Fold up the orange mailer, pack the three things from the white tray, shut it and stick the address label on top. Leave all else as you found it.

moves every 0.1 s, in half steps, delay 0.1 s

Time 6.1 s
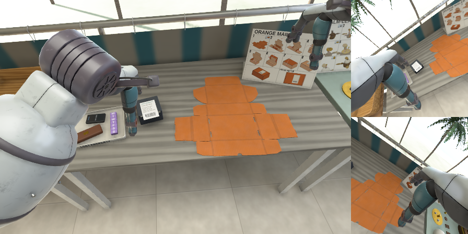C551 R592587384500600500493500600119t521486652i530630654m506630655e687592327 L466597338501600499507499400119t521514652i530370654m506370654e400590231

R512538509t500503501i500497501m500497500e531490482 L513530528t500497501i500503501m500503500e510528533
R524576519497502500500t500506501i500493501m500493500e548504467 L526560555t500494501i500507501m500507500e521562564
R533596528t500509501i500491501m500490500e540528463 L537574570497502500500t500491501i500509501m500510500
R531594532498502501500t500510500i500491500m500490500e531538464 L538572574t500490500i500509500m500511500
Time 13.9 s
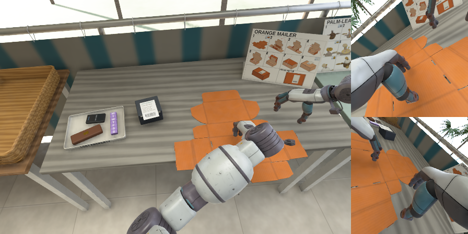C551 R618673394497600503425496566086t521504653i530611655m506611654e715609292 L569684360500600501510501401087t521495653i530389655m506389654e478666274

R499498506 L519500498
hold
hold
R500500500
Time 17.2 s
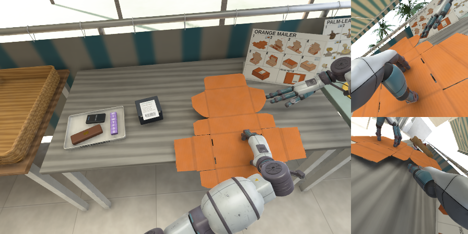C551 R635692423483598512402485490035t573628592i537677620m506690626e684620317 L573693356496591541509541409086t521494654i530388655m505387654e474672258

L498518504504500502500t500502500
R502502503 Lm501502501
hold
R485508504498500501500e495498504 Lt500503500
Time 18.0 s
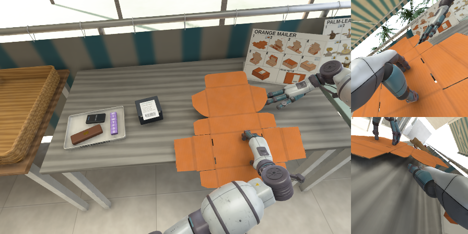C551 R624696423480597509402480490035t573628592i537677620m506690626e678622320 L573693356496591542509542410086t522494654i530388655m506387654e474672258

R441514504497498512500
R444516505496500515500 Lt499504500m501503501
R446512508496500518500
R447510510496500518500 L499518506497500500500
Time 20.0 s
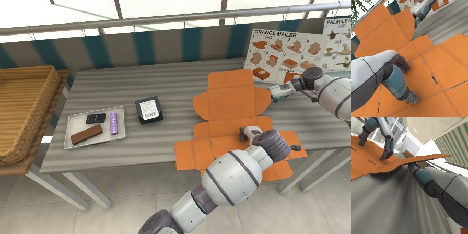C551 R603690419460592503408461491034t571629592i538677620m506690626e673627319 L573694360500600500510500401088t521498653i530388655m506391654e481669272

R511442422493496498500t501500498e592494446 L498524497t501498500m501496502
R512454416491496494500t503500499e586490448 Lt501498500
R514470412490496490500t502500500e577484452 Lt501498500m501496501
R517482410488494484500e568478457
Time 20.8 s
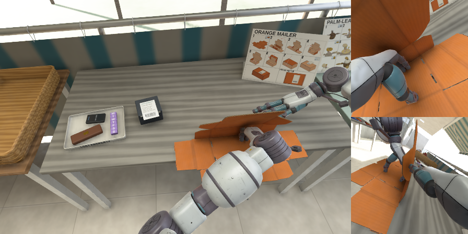C551 R608679387476597492404475491033t570630591i538677620m506690626e700621303 L573694359500600500511501401087t521496653i530388655m506388654e481669271

R489504558506500515500 Lt501498501
R485512584510502520500t504497501
R485522596512504519500
R485536596510504513500e423516550
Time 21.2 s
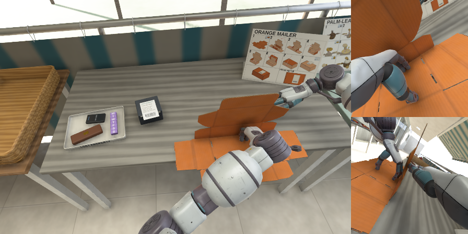C551 R605680403463593497408463491036t573628591i538677620m506690626e689626309 L573694359500600500510500401087t521496653i530389655m506389654e481669272

R486550591509504508500t502499501e415508554 Lm500496502
R490564583508504504500t500500501e408506554
R491574572507502500500t498501501e406504551
R493578558506502498500t501500500e406500548 Lt501497500
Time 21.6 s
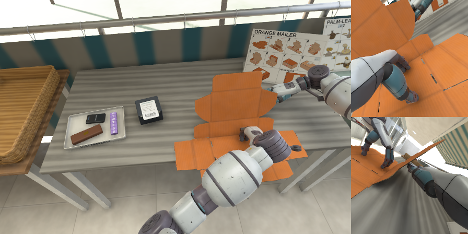C551 R603692420458591502409459491036t574627592i538677620m506690626e669628321 L573694359500600500510500401087t521496653i530389655m506389654e481669272

R493572548504502499500t501500500e404492545
R497544530504502499500e434490529 Lm500495502
R497520512t498501500e477496510
Rt499500500
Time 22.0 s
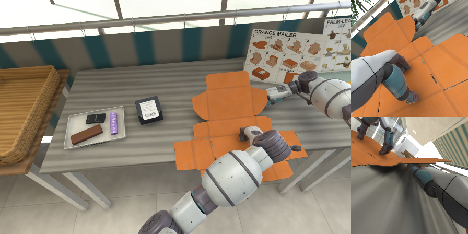C551 R602701426458591504410458491036t575627592i538677620m506690626e655626328 L573694359500600500510500401087t521497653i530389655m506389654e481669272

R502506503
Rt499501500 L498522501
L498508501t502497501
L498490501e496494508
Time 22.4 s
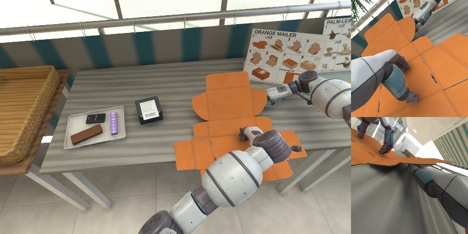C551 R602702426459591505409459491036t574627592i538677620m506690626e655626328 L573694359499600500510500401086t522494653i530389655m506388655e481669272

Rt500500499 L499466498t500499500m500495501e496490515
L498448491500502500500t499502499m500500499e496490515
Rt499500500 L503468458502508499500m500503499e486498491
L506498425500514500500t499502500m500504499e471506464
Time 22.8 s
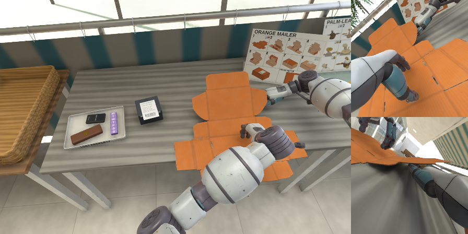C551 R602702427459591505409459491035t573628591i538677620m506690626e655626328 L573686355500600500508500400087t522495653i530389655m506386655e479667273

L506516405500518500500e464510449
L506522405500518500500e465510446
L503518438497512500500e478506464
L502508479e492500489
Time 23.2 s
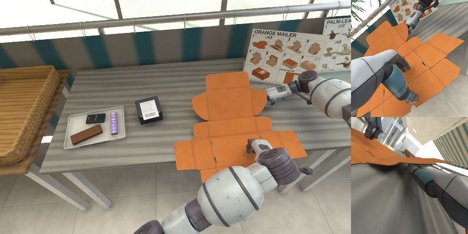C551 R602701426459591505409459491035t572628592i538677620m506690626e655626328 L574689337500600501496501400087t521496653i530389655m506388655e472669263

hold
hold
hold
Lt517491502i501490498m500497500
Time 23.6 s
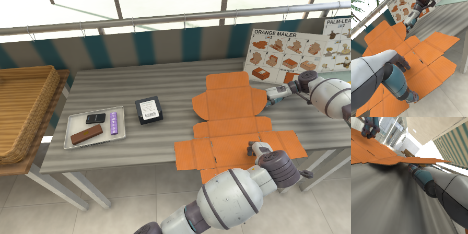C551 R602702427459591505409459491035t572628592i538677620m506690626e655626328 L574690338500600500496500400087t521496653i530389655m506388655e472669263

Lt552463495i503472493m500479501
Lt568433475i505451479m500457496
Lt548412452i506456476m500438478
Lt498412444i505469477m500452476
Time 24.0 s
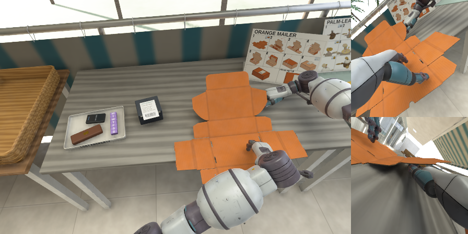C551 R602702427459591505409459491035t572628592i538677620m506690626e655626328 L574690337500600500496500400069t595430630i535341636m506341649e472669263

Lt478442460i503484486m501472479
Lt481474483i501490490m501488488
Lt491492494
L500506500503500500500t496498500m500497497
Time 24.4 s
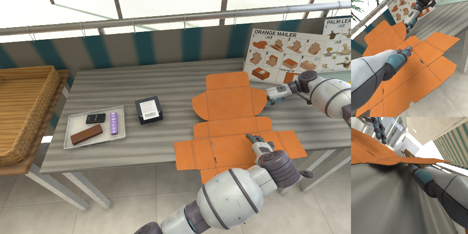C551 R602702427459591505409459491035t572628592i538677620m506690626e655626328 L574690337500600500496500400035t576373591i538323620m507311627e472669263

L500536500510500500500t497499500
L499572498519500498500t497500501
L499582498519500498500t499500501e478508451
L497572500514500499500e485506464
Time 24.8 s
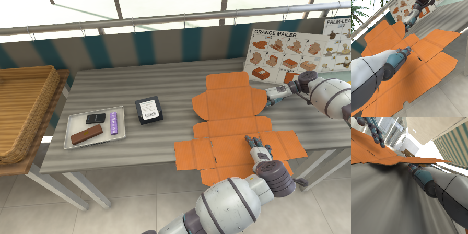C551 R602702426459591505409459491035t572628592i538677620m506690626e655626328 L574702338500599510496510401035t572372592i538323619m507310626e469671256

L498556501510500500500e494504475
R502502499 L500546500e497504482
R501490494 L500530500t501500500
R502478489499500498500t499501500 L499520498m500504505
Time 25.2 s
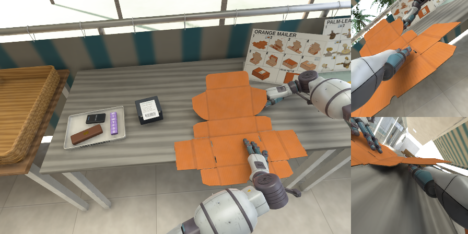C551 R602701426459591505409459491035t572628592i538677620m506690626e657627327 L574710338501598518496518402039t574372592i537320616m506306620e468671251

R504454475497500500500 Lt501500500i500503504
R508434457497498500500t500501500 Li500504505m500506507
R510426437494498499500t501500499 Lm500507508
R509430426494498499500t502500499e599492448 Li500505505m500508509
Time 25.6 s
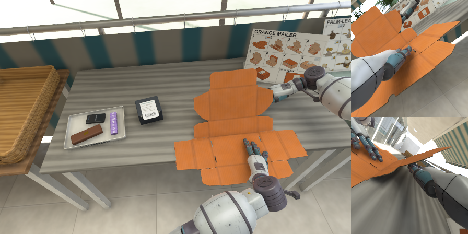C551 R603688417461592503408461491035t572628592i538677620m506690626e675628317 L574710339501598519496519402040t575373592i537320616m506306620e468671251

R510444417492496496500t501500499e592484449 Lt498499500i500505506
R514458412491494492500e581482452 Li500505506m501510512
R515478406489494486500t501500500e572480456 Li500505507
R518492404486494481500t501500500 Lt501500500i500506507m501511513
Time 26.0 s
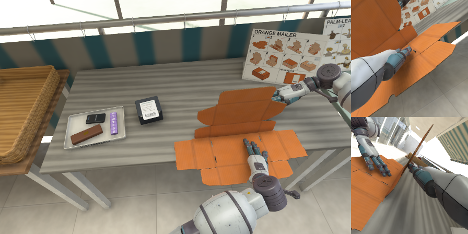C551 R606679397469595497406468491035t572628592i538677620m506690626e694624306 L574710339501598519496519402038t574372592i537321618m506307621e468671251

R516510408482494479500 Lm501510512
R515528416476494481500t502499500 Li500506506m501511513
R510544427471492484500 Li501505505m501512513
R509550438469492488500t502499500e491506504 Lt498499500m500511512
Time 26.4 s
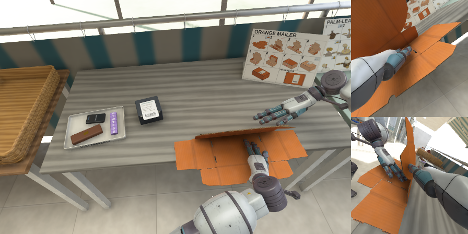C551 R610684378483596480402481491035t572628591i538677620m506690626e700622302 L574709339501598520496520402037t575373592i538323619m507308623e468671251

R507550452471494492500e486508508 Li500505505m500512513
R506544465478496494500
R502534476485496496500t499500500i499499501 Lt501500500
R500522487492498496500 Lm500512513
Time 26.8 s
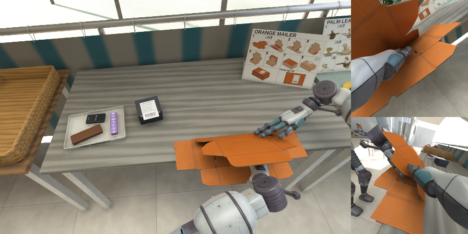C551 R611693368488592463402483491036t573628591i538679617m506690626e698624302 L574709339501598520496520402037t574373592i538323620m506308624e468671250

R501514494i499498503 Lt498499500
R500510497498498497500i499497504 Lm500513513
R500506500499498496500i499497504m501499501 Lt499500500i500504505
Ri499495505 Lt501500500m500513513
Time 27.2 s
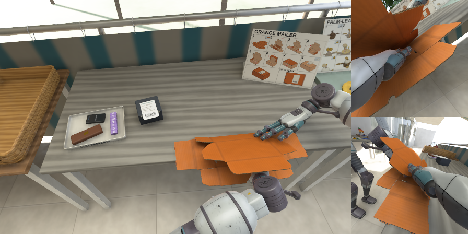C551 R612694368487591460402482491037t573628591i538680617m505691624e697625302 L574709339501598520496520402036t573372592i538323620m506309624e468671251

R498504501m502498502 Lt499500500m500514514
Rm501497503
R500502503i498495505m502497503 Lt501500500i500503504m500514514
R499480518513500498500 Lt498499500
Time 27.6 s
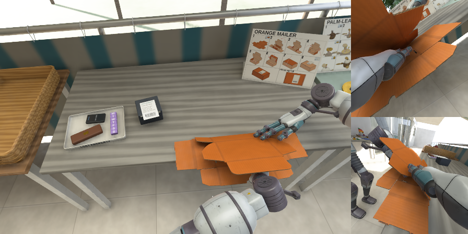C551 R611694368487591461402483491036t573628591i538679617m506690625e697625302 L574709339501598520496520402036t574373592i538323620m506309624e468671251

R496454541526502501500i498495505 Lt499499500i500503503m500515515
R494440559532504506500i499495506m500500501 Lt498499500i499505505
R491444564533506510500i500496505m499501499e514480502 Lt499500500i499504504
R488456571529506516500t499500500i501501499m499501499 Lt501500500i500503502m500515515
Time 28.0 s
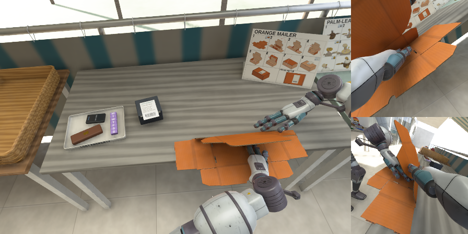C551 R610684379482596481402480491033t572628591i536673624m507689627e700621302 L574709339501598520496520402035t573372592i537324621m506309625e468671251

R488466581524506519500i501504496 Lt501500500i500502502
R486484591518506521500t500500501i501505495 Lt499500500m501516515
R484502595514506522500t502500501 Lt499499500i500503503m501516516
R482520593512504519500e434520542 Lt497499500i500502502
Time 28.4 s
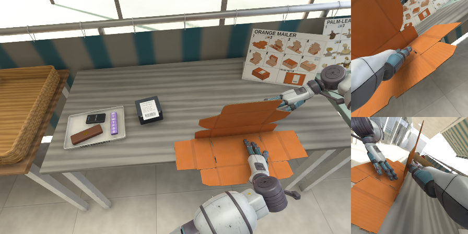C551 R606679399466594495406466491035t573628592i537677619m507690626e692625307 L574709339500598520496520402036t575373592i537324621m506310625e468672251

R486534591510504513500e428512547 Lt496499500
R508532574508504504500t501500500 Lt499500500i500502502
R538524551505502496500t499500500
R571508532503500490500 Lt501500500
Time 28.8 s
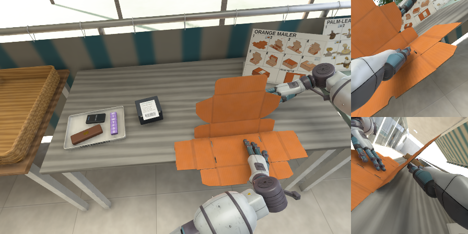C551 R608684415462592501408462491036t575627592i537678619m506690626e680626316 L574709339500598521496521402034t572372592i538324621m507310626e468672250

R590500517502500486500t500500499 Lm500516515
R596494511502500483500t498501500e530466503
R588498507500498483500e525466504
R574504505500494480500t499501500e514470509
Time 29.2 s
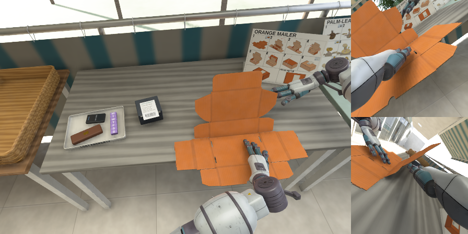C551 R628684417472596502405472490036t573628592i537678619m506690626e685619317 L574709339500598521496521402034t573372592i537325621m506311626e468671250

R556514501500490480500 Li500501502
R539518498502486479500t499500500
R524528492504482475500t501500500 Li500499500
R512534489502478473500t499500500 Li500499499
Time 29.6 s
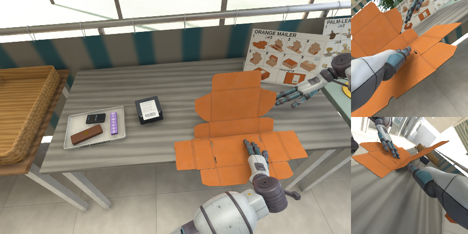C551 R638688416487599501403488479036t573628592i537678619m506690626e685616319 L574709339500598521496521402035t573372592i538324621m506311626e468671250

R504536489502476473500 Li500499499
R497538490502478473500 Li500501501
R495538486504478475500 Li500501500
R496524491502484483500
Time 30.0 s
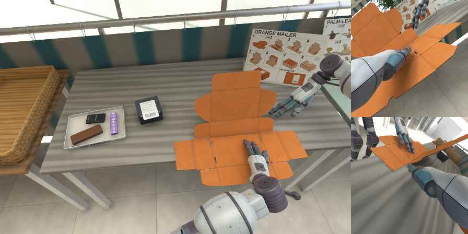C551 R639696413506600504408507462035t572628592i538678619m506690626e681615321 L574709339500598521496521402035t573372592i538323620m506310626e468671250

R498510497 Li500499499
hold
hold
hold
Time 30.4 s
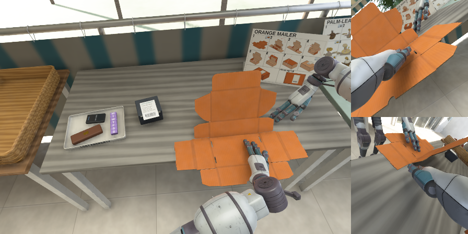C551 R639697413509600504409510460035t572628592i538678619m506690626e681615322 L574709339500598521496521402035t573372592i538322619m506310626e468671250

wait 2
R500504503
hold
R498502501 Lm501515516
hold
Lm501516516
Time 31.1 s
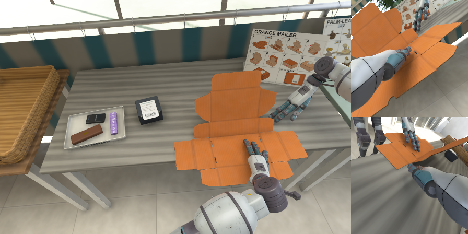C551 R639697413509600504409510460035t572628592i538678619m506690626e681615322 L574709339500598521496521402036t573372592i538322619m506310626e468672250

R490502500 Lm501514514
R466504491e505500496 Lm501515515
R450502480500502500500 Lm501514514
R459492468500506500500
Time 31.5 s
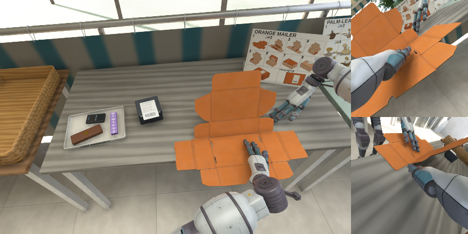C551 R634697411509599504409510460035t572628592i538678619m506690626e682616321 L574709339500598521496521402036t573372592i538322619m506310626e468672250

R477484452498512504500
R493480430497520510500 Lm500514513
R502480416496524511500
R502484409496524511500e588496421 Lm500515514
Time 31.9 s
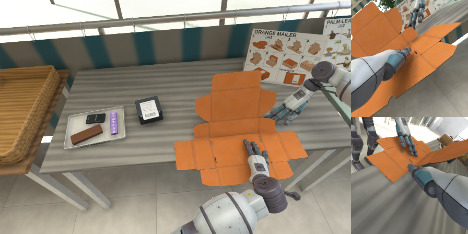C551 R629694399507600502405507471035t572628592i537677620m506690626e697617309 L574709339500598521496521402036t573372592i538322619m507310625e468672250

R494490409498522511500e580490423 Lm500516515
R486496411498522511500 Lm501516515
R472502419497524510500i502501499
R451514432497528510500
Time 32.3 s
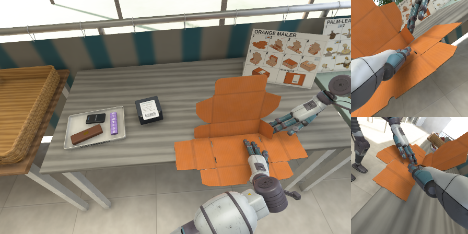C551 R627691379501600501401501489035t573628592i537677619m505689627e712615293 L574709339500598521496521402035t573372592i538322619m506310625e468671250

R436518448499532508500 Lm501516515
R431522464499534506500i499499500 Lm501516516
R436524478499532506500m501502498e502512489
R453522490501524504500
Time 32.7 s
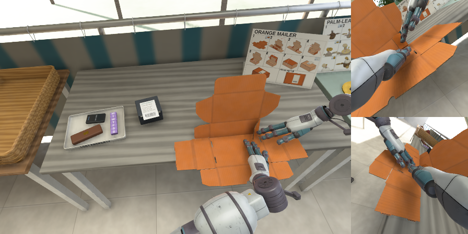C551 R613695369497600500401497514035t573628592i538677619m507689626e714618287 L574709339500598521496521402036t573372592i538322619m506310625e468671250

R473518498502516503500
Lm500517516
R498504501m499500499
hold
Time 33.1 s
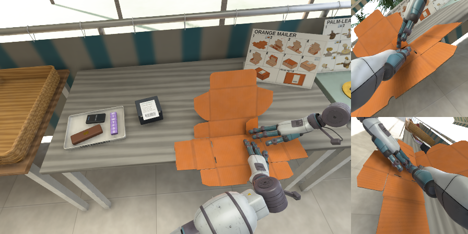C551 R608698368495600502403495524036t573628592i537677619m507691625e714619287 L574709339500598521496521402035t573372592i538322619m506310625e468671250

R500502503m499499500
Rm499499501
Rm499499502
Rm499500500
Rm499499502
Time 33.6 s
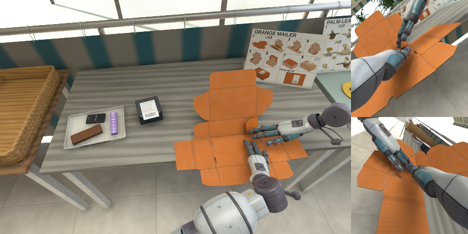C551 R608698368495600502403494524035t573628592i537677619m506690625e714619287 L574709339500598521496521402035t573372592i538322619m506310626e468671250

R502502503
Lm501516516
hold
Rm499500500
hold
